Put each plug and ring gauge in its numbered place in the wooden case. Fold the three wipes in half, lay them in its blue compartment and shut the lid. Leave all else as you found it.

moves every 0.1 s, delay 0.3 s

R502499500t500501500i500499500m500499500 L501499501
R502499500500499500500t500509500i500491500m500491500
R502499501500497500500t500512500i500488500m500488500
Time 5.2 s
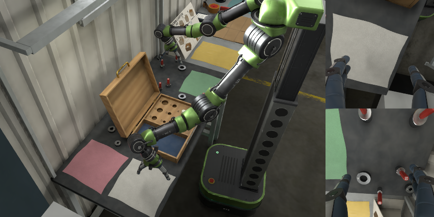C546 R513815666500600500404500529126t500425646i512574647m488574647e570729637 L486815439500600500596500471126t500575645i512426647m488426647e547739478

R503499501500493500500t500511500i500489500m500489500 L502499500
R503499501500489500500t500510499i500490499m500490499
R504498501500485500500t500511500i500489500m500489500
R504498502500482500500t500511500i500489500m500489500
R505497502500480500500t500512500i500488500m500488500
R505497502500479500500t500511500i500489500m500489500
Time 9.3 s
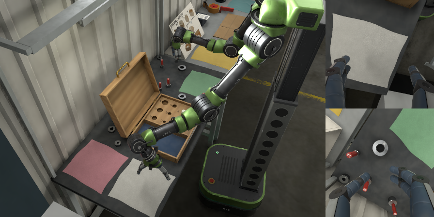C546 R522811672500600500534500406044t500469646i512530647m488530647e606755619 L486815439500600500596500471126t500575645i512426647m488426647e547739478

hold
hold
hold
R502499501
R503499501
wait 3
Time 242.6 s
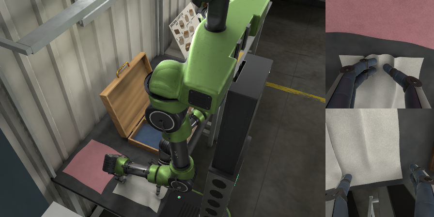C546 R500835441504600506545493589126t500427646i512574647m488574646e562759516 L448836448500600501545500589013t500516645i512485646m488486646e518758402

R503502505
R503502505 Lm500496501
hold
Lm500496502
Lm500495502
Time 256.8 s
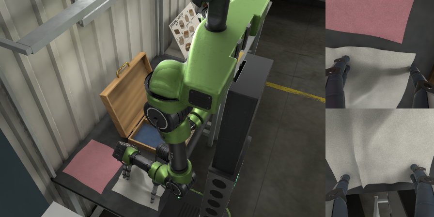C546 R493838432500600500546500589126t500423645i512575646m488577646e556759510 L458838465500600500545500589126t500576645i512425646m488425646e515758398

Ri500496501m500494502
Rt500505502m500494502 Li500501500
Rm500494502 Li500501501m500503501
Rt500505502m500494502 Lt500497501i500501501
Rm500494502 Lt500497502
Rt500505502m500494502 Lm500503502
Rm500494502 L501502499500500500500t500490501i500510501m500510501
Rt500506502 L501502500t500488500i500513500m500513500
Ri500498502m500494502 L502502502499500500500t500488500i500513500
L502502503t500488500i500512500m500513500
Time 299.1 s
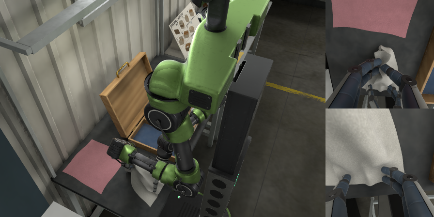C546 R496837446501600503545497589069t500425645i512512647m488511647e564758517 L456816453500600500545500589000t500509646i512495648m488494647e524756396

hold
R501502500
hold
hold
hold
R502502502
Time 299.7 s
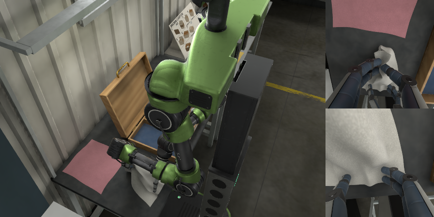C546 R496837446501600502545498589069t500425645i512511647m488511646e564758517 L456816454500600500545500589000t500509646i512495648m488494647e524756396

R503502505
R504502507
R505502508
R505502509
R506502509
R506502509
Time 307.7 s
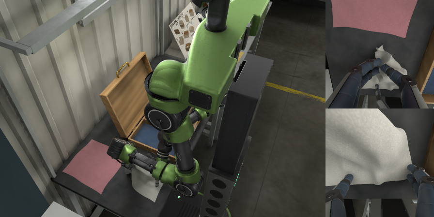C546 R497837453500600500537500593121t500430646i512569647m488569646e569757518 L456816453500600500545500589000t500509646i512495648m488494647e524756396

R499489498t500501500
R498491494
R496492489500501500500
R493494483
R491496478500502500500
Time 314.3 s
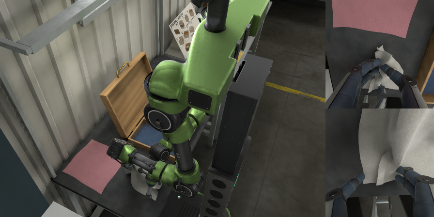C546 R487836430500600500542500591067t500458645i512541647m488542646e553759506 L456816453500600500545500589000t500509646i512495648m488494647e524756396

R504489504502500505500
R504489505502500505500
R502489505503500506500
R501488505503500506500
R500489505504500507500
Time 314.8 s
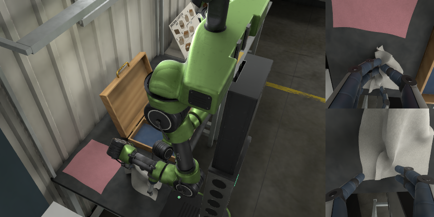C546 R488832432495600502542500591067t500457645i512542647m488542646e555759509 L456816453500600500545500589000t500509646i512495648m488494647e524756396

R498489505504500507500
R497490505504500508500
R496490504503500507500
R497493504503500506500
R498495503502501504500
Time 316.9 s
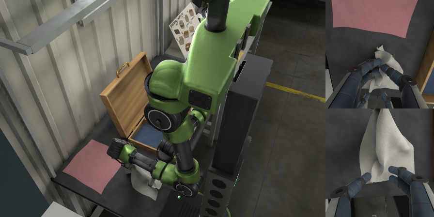C546 R486825437478597511543499590038t500473645i512527646m488528646e559759514 L456816453500600500545500589000t500509646i512495648m488494647e524756396

R501501504t500494502i500504501m500503501
R502500503m500502501
hold
Ri500502501
hold
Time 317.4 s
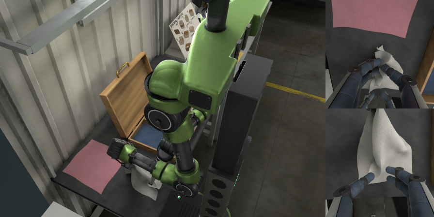C546 R487825439478597511542499591029t500477645i512523646m488523646e560759515 L456816453500600500545500589000t500509646i512495648m488494647e524756396

hold
R500501501t500502500i500498500m500499500
R499503501t500508498i500494499m500494499
R498505501t500504499i500497499m500498500
R498507501t500509497i500492498m500493498
R497509501t500497501i500501500m500501500
R497510501m500501501
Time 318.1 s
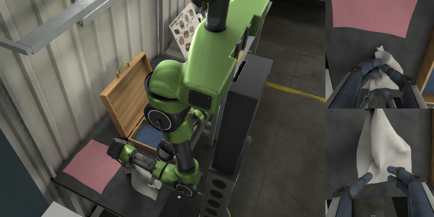C546 R487825440478597511542499591030t500476645i512524647m488524646e561759515 L456816453500600500545500589000t500509646i512495648m488494647e524756396

R496510501
R496510502
R497511502
R497510502500501500500
R497510501
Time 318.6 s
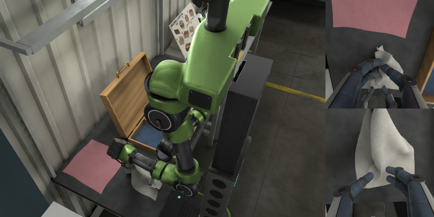C546 R485829440478597511542499591028t500477645i512522646m488522647e560759514 L456816453500600500545500589000t500509646i512495648m488494647e524756396

R497509501
R497507501
R498505501
hold
hold
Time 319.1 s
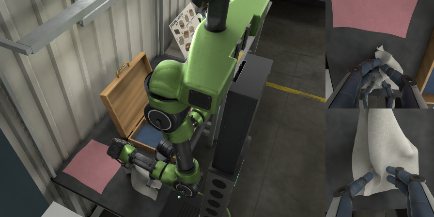C546 R483834441479597511543499590029t500477645i512522646m488522647e559759513 L456816453500600500545500589000t500509646i512495648m488494647e524756396

hold
R501500500t500504500i500497501m500495500
Rt500505500i500496501
Rm500494500
Rt500505500i500494500m500494500
Rt500505500i500494500m500494500
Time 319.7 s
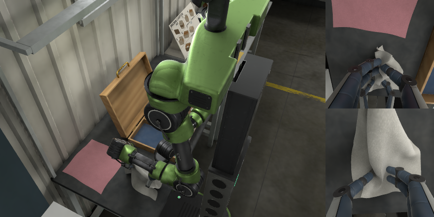C546 R483835441479597511543499590028t500477645i512522646m488522647e559759512 L456816453500600500545500589000t500509646i512495648m488494647e524756396

Ri500494499m500494499
Rt500505500i500494500m500494500
Rt500505500i500494500m500495500
Rt500505500i500495500m500495500
Rt500505500i500494500m500494500
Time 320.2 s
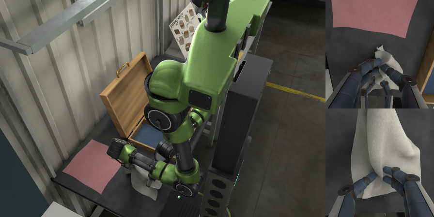C546 R483835441479597511543499590012t500485645i512515647m488513647e559759512 L456816453500600500545500589000t500509646i512495648m488494647e524756396

Rt500505500i500494500m500494500
Rt500505500i500494500m500495500
Rt500505500i500493500m500494500
Rt500506499i500493499m500495499
Rt500507497i500493497m500493497
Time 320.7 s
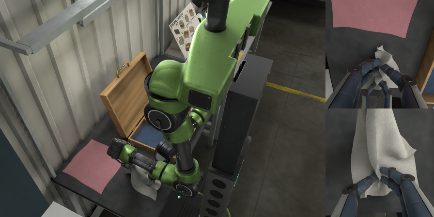C546 R483835441479597511543499590000t500491646i512507647m488506647e559759512 L456816453500600500545500589000t500509646i512495648m488494647e524756396

Rt500516492i500486493m500486493
Rt500524487i500481490m500481490
Rt500525486i500480489m500480489
hold
hold
Rt500523487m500480490
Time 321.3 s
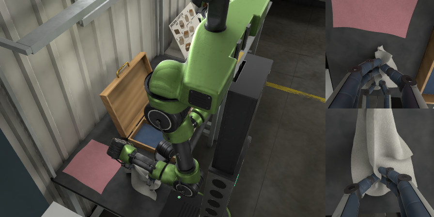C546 R483835441478597511543499590000t500493646i512504648m488504648e559759512 L456816453500600500545500589000t500509646i512495648m488494647e524756396

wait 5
R501498500 L500499500
R501497500 L500498500
R501493500 L499496501
R501490500 L498495502
R501486500 L498494502
R500484499 L497493502
R500483499 L497492502
R501482499 L497492502
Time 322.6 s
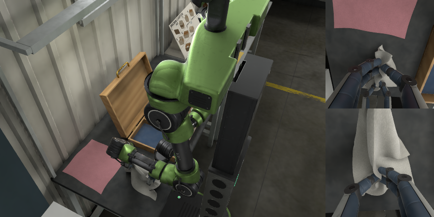C546 R483832441478597511543499590000t500493646i512504648m488503648e559759513 L456815454500600500545500589000t500509646i512495648m488494647e523756396

R501482500 L497492502
R501482500 L497492503
R501482500500499500500 L497492503
R501481500 L498491503
R501480501 L498491503499500501500
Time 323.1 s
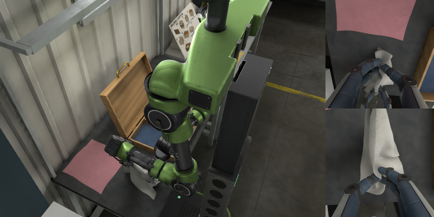C546 R483825441478597511543499591000t500493646i512504648m488503648e560759514 L454812455500600500545500589000t500509646i512495648m488494647e522757397

R501479502499500501500 L499490504
R502478503 L500489505498500501500
R503478504498499501500 L500489506
R502477505 L501489506498500501500
R502477505498499501500 L501489506498500501500
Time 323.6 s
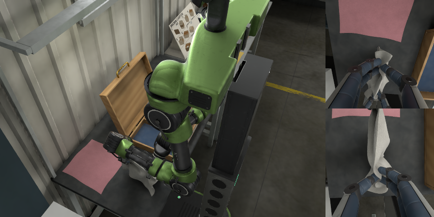C546 R483817441478597510542500591000t500493646i512504648m488503648e561759515 L453808456499600499545501589000t500509646i512495648m488494647e520757398

R502477505498500501500 L501488506498500501500
R502477504498500501500 L501488506498500501500
R502479504498500501500 L501489505498500501500
R502481503 L500491505498500501500
R502486502 L500493504
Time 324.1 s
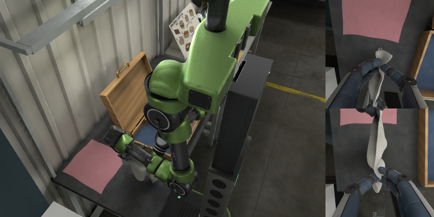C546 R484807443477597507541503591000t500493646i512504648m488503648e563758517 L453804459498600496545504589000t500509646i512495648m488494647e518758398

R502490502
L501497501
R501497500
hold
hold
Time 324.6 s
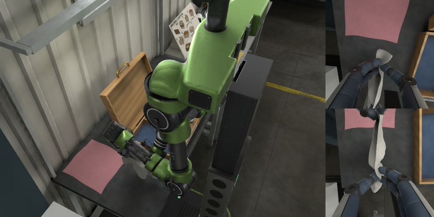C546 R484801444476597506541505591000t500493646i512504648m488503648e565758518 L453801460497600494545507589000t500509646i512495648m488494647e516758398

hold
hold
hold
hold
R501500500499499501500
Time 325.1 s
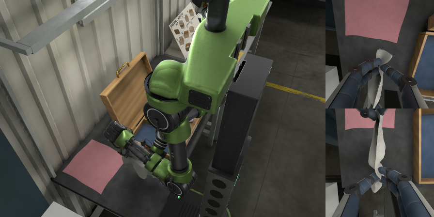C546 R484800444476597506541505591000t500493646i512504648m488503648e565758518 L453800460497600494545507589000t500509646i512495648m488494647e516758398

hold
B500499500
R501499500500500500500 B500490500
B500475500
B500461500
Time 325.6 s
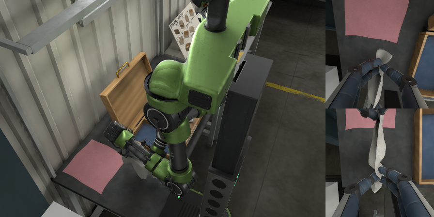C546 R484801444475597505540506591000t500493646i512504648m488503648e565758519 L453800460497600494545507589000t500509646i512495648m488494647e516758398

B500452500
B500449500
B500454500
B501464500
B501479500
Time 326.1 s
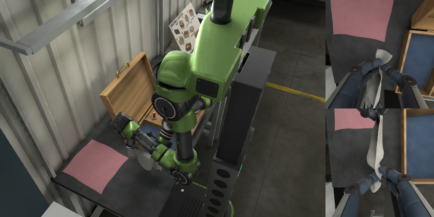C546 R494800464475597505540506591000t500493646i512504648m488503648e575758538 L463800479497600494545507589000t500509646i512495648m488494647e525758417

hold
hold
hold
hold
hold
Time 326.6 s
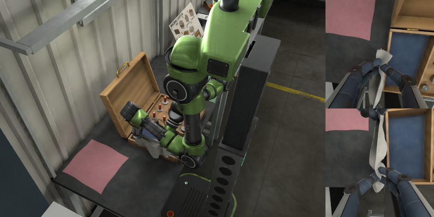C546 R498800473475597504540506591000t500493646i512504648m488503648e579758546 L467800489497600494545507589000t500509646i512495648m488494647e530758427

hold
hold
hold
hold
hold
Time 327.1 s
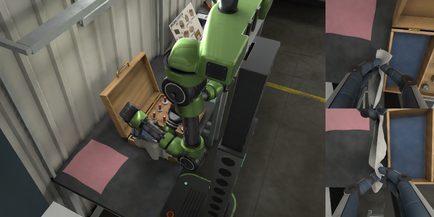C546 R498800472475597505540506591000t500493646i512504648m488503648e579758546 L467800488497600494545507589000t500509646i512495648m488494647e530758426

hold
hold
hold
hold
hold
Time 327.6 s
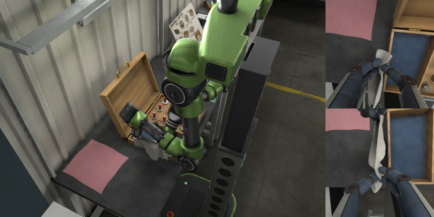C546 R498800472476597505540506591000t500493646i512504648m488503648e579758546 L467800488497600494545506589000t500509646i512495648m488494647e530758426

hold
hold
hold
hold
hold
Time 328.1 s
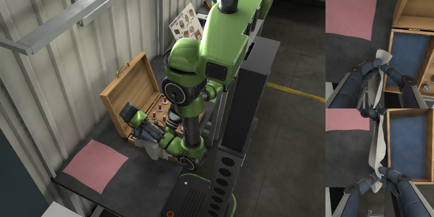C546 R498800472476597505540506591000t500493646i512504648m488503648e579758546 L467800488497600494545507589000t500509646i512495648m488494647e530758426

R500501500 L500501500
R499503501 L499503501
R497507501500500499500 L496507501
R495510502499500498500 L494511502
R493513502499499498500 L492514502
R492516503499499498500 L491516503
R493516504499499498500 L492516505
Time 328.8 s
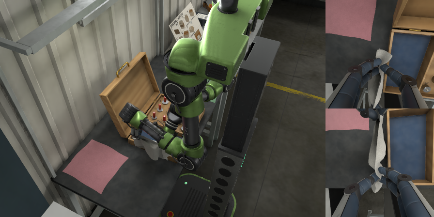C546 R497802472476597505540505591000t500493646i512504648m488503648e579758546 L466802488497600494545507589000t500509646i512495648m488494647e529758426

R495515506499499498500 L494515506
R498512508498499499500 L498512509499500501500
R502509511498498499500 L502509512
R506507514 L506507515499500501500
R509505517499498500500 L508505517499500501500
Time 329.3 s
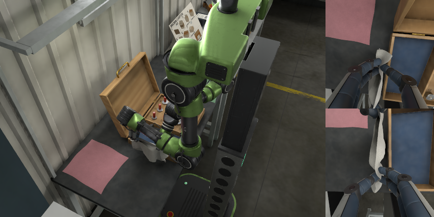C546 R494809474480598503539506592000t500493646i512504648m488503648e579758544 L462809490497600494545507589000t500509646i512495648m488494647e526759429

R510504518499498500500 L509504517499500501500
R510504518499498500500 L510504517499500501500
R510504517499498500500 L510504517499500501500
R509504516499498501500 L509505517
R509505515499498501500 L509505516499500501500
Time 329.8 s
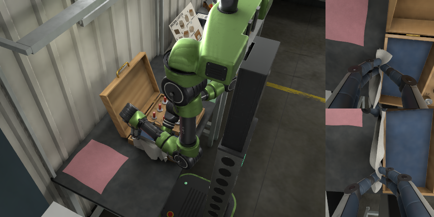C546 R497811481480598500537507593000t500493646i512504648m488503648e584757546 L465811496496600492545509589000t500509646i512495648m488494647e524759429

R509505515499498501500 L508505515
R509506515499498500500 L508505515
R508506515500498500500 L508505515
R508506514500497500500 L508506514499500500500
R508506514500497501500 L508506514
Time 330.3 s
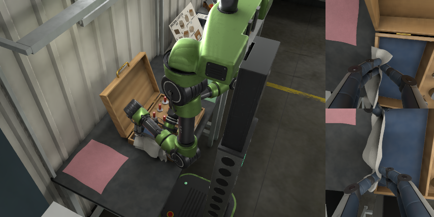C546 R500814488479598497534510594000t500493646i512504648m488503648e593755549 L469814504495599490545511589000t500509646i512495648m488494647e522759430

R508506514 L508506514
R508506514500498501500 L508505514500500501500
R508505513500498501500 L508505513
R508504511 L507504512499500501500
R505503508500498500500 L505503509
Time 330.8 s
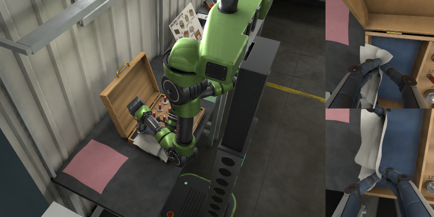C546 R503816494479598496531510595000t500493646i512504648m488503648e597753548 L472816510495599489545512588000t500509646i512495648m488494647e520759432

R504502506 L503502506
hold
hold
hold
hold
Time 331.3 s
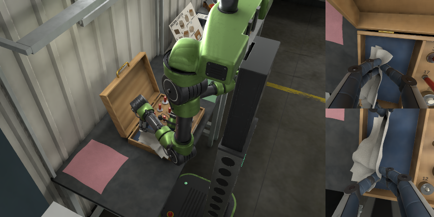C546 R505818498479598496528510595000t500493646i512504648m488503648e602752547 L474818514494599488545514588000t500509646i512495648m488494647e518759434

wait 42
R501500500 L501500500
R501501500 L501501501
R502503501 L501502501
R502504502 L501504502
R502505503 L502505502
R502505503 L502505503
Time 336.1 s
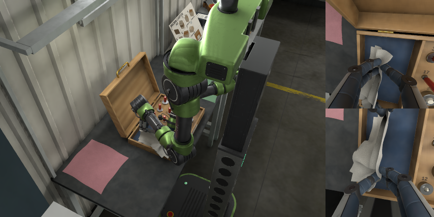C546 R506818498479598496528510595000t500493646i512504648m488503648e602752547 L474818514494599488545514588000t500509646i512495648m488494647e518759434

R503506503 L502506503
R503506503 L502506503
R503506503500499501500 L502506503
R503505503 L502505503
R503505503 L502505503
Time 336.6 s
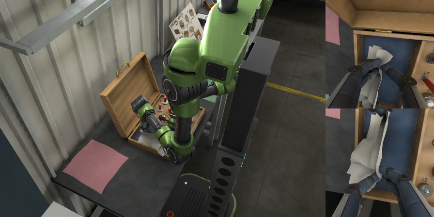C546 R506820500479598496528510595000t500493646i512504648m488503648e603751546 L474820515494599488545514588000t500509646i512495648m488494647e517759435

R503506503 L502505503
R502506503 L502505503
R502506503 L502506503
R503505503 L502506503
R503506503 L502506503
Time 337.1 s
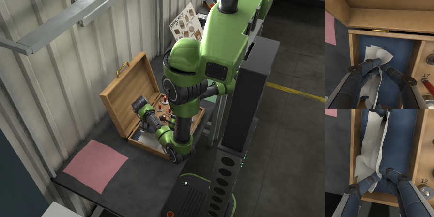C546 R507823501478597495527511596000t500493646i512504648m488503648e604751546 L475823517494599488545514588000t500509646i512495648m488494647e517759435

R503506503 L502505503
R503506503 L503505503
R503505503 L503505503
R503505503 L503505504
R503505504 L502505504501499500500
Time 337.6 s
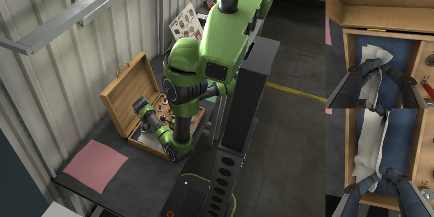C546 R508826503478598495527511596000t500493646i512504648m488503648e605751544 L476825518494599488545514588000t500509646i512495648m488494647e516759436

R503505504 L502505504
R503505504 L502505504
R503505503501499500500 L503505504
R503505504 L503505504
R503504504 L503505504501500499500
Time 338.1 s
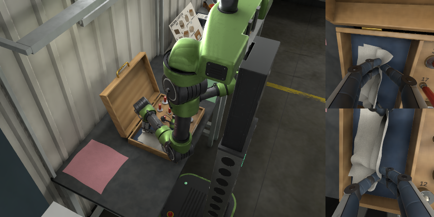C546 R509828504478597495527511596000t500493646i512504648m488503648e606750544 L477827520494599488544513589000t500509646i512495648m488494647e516759437

R503504504 L502505504
R503504504 L502504504
R503505504501500500500 L502504504
R502504503 L503504503
R502503502 L502503502
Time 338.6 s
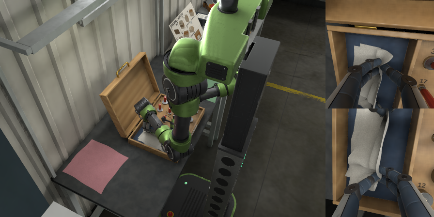C546 R510830506478598496527510596000t500493646i512504648m488503648e607750542 L478830522494599489544513589000t500509646i512495648m488494647e515759438

hold
hold
L501500500
hold
hold
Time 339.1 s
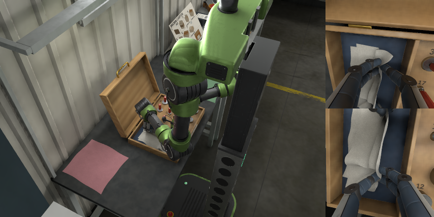C546 R511831508478598497527509596000t500493646i512504648m488503648e607750541 L478831523495599489544512589000t500509646i512495648m488494647e515759439

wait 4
Rt500520489i500484491m500484491 Lt500480489i500517491m500515492
Rt500507495i500496496m500496496 Lt500491494i500505495m500504496
Rt500494498i500508498m500509498 Lt500504498i500492498m500493499
Rt500490500i500511499m500512499 Lt500508500i500489499m500490500
Rt500488501i500512500m500513500 Lt500510501i500488501m500490501
Rt500492501i500507501m500508501 Lt500507501i500492501m500494501
Rt500497500 Lt500502500i500497500m500498500
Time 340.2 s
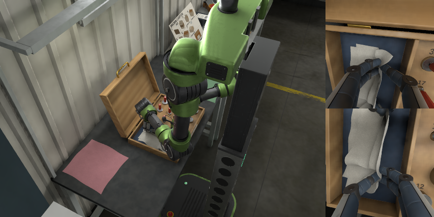C546 R511831508478598497527509596000t500493645i512506647m488505646e607750541 L479831524495599489544512589000t500509645i512494646m488492646e514759439

Rm500500501
Rt500501500
Rm500499500
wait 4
R500499500 L500499499
R500498500 L500498500
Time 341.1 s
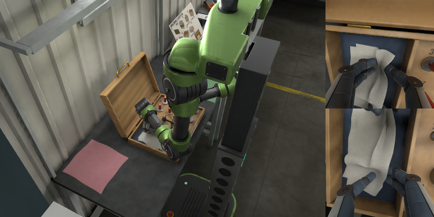C546 R511831508478598497527509596016t500483645i512517647m488516647e607750542 L479831524495599489544512589017t500518645i512484646m488484646e514759439

R500496500500501499500 L500496500
R501495500 L500494500
R501493500 L501493500
R501492501 L501492501
R502492502 L502492502
R503492504 L503492504
R504493505 L503492505
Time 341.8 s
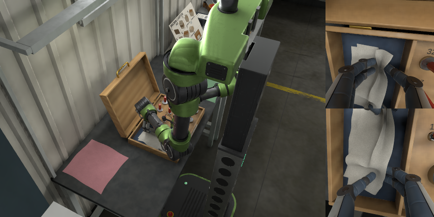C546 R511830508479598497528509596016t500483645i512517647m488516647e608750541 L478830524495599489544512589017t500518645i512484646m488484646e515759439

R504492507 L504492506
R504491506 L504491506
R503490505501500499500 L503490505501501500500
R501488503 L502488503
R501486501 L501486501
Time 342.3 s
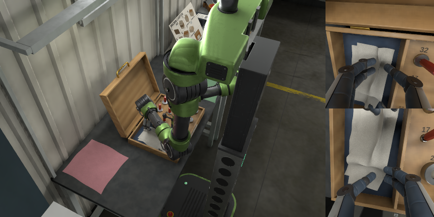C546 R512826510479598497527509596016t500483645i512517647m488516647e611749539 L480826526495599489544512589017t500518645i512484646m488484646e514759440

R500484498501500499500 L500483499501500499500
R500482496 L499482496
R499481492501501499500 L498481494501500499500
R499480489501503499500 L496480490501500499500
R498479485501503498500 L495479488502500500500
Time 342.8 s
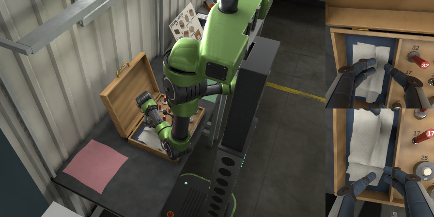C546 R512821511480598498528508596016t500483645i512517647m488516647e611748539 L480822527495599490545511589017t500518645i512484646m488484646e514759440

R497478483500504498500 L494478486
R497478482500504498500 L493478485502500499500
R497479482500504498500 L493479485
R498482484500503498500 L494482487
R499486488 L496486490
